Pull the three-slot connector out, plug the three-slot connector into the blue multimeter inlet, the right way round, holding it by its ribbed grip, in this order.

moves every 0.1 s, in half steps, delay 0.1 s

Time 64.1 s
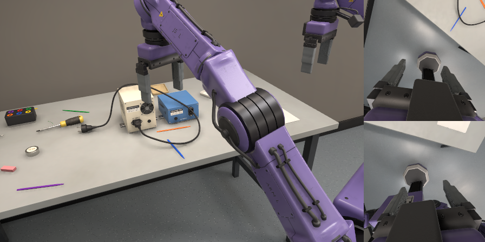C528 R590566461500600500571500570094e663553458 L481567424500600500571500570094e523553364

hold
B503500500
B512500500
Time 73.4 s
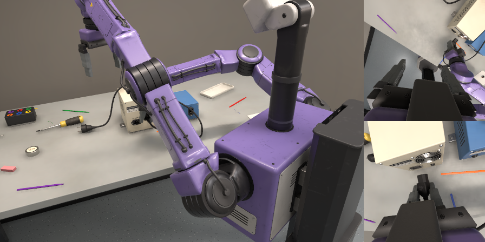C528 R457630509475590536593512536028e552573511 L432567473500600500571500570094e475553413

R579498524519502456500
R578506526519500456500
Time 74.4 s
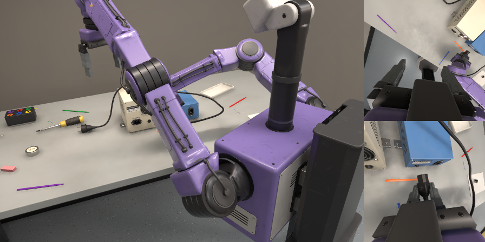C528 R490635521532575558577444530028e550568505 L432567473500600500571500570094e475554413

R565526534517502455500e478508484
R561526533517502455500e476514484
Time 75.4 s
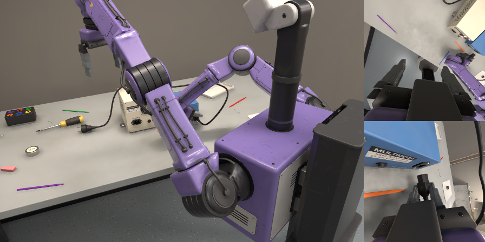C528 R507644532557547567549415518028e545572503 L432567473500600500571500570094e475553413

R499500502
hold
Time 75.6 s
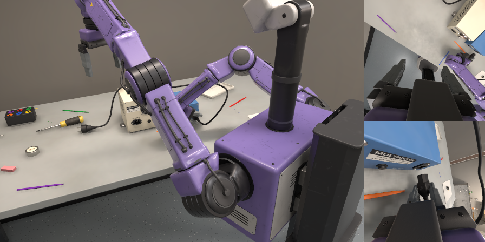C528 R507644532557547567549415518028e545573504 L432567473500600500571500570094e475553413

hold
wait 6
R498496506501502498500
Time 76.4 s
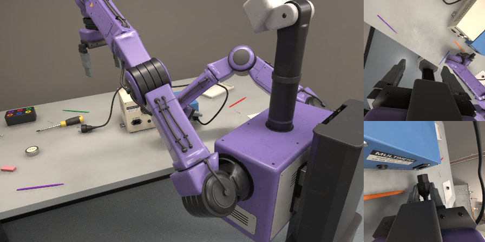C528 R507644532557547567549415518028e545573504 L432567473500600500571500570094e475553413

R496494511499502497500
R494496517
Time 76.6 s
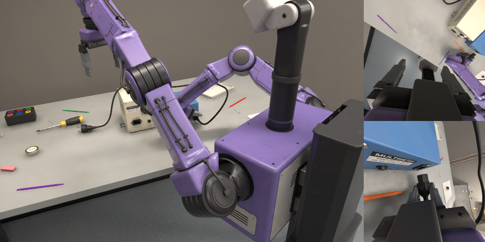C528 R506643533558547567548414518028e545573503 L432567473500600500571500570094e475553413

R494498517
R495498515
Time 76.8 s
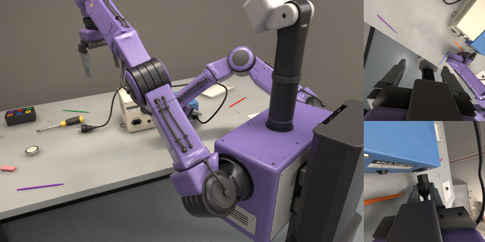C528 R506643535558547566548414519028e545574504 L432567473500600500571500570094e475553413

R496498511
R497500509
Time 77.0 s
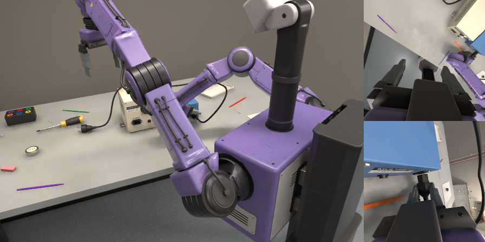C528 R505643536558547566548414519028e545574504 L432567473500600500571500570094e475553413

R498500508
R497500509
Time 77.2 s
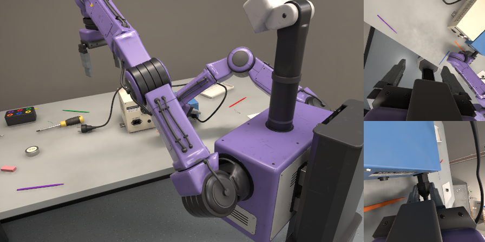C528 R505643537558547566548414519028e545574504 L432567473500600500571500570094e475553413

R497500509
R498500508
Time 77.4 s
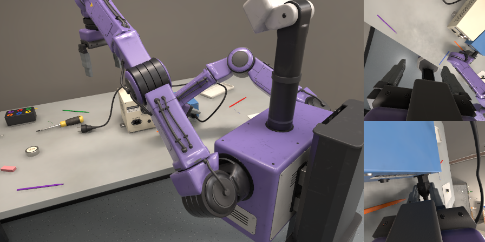C528 R505643537558547566548414519028e545575505 L432567473500600500571500570094e475553413

hold
hold
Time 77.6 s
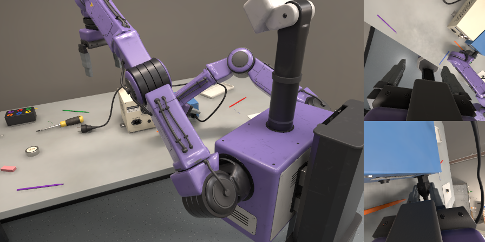C528 R505643537558547566548414519028e545575505 L432567473500600500571500570094e475553413

R495500515
R490500524
R487500532e499520515
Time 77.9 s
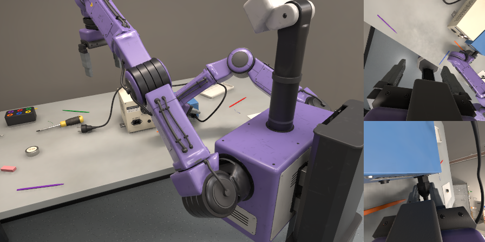C528 R504643538558547566548414519028e545576505 L433567473500600500571500570094e475553413

R487500532502500501500
R488500536
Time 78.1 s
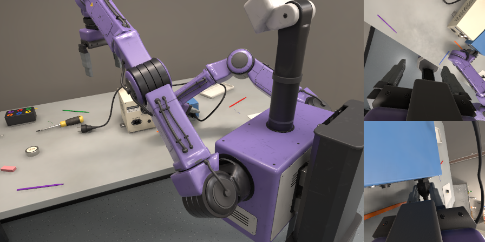C528 R504643539559547565548414519028e544577506 L433566472500600500571500570094e475553413

R488500536
hold
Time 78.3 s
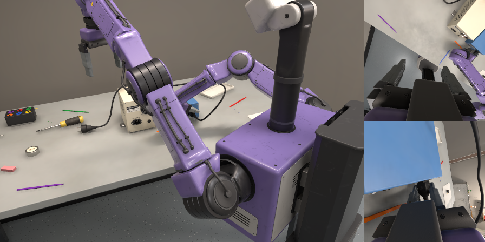C528 R504643540559548565548414518028e544578506 L433566472500600501571500570094e475553413

R493498523
R495498515
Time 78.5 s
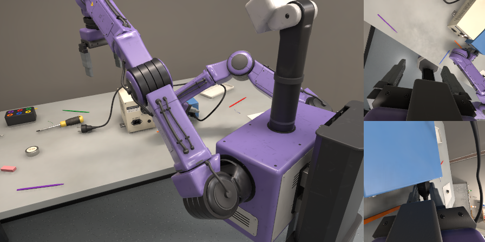C528 R504643540559548565548414518028e544578506 L433566471500600501571500570094e475553413

R496506507498500499500
hold
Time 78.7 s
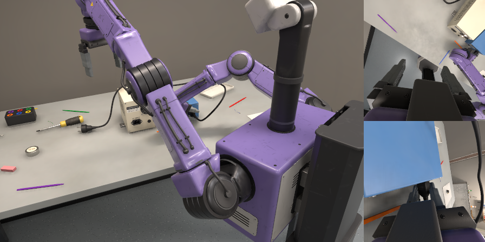C528 R504643540559547565548414518028e544577506 L433566472500600500571500570094e475553413

R495506509
hold
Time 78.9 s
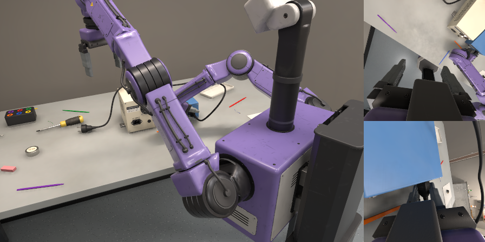C528 R504643540560547565548414518028e544577506 L433566472500600500571500570094e475553413

hold
R495506509
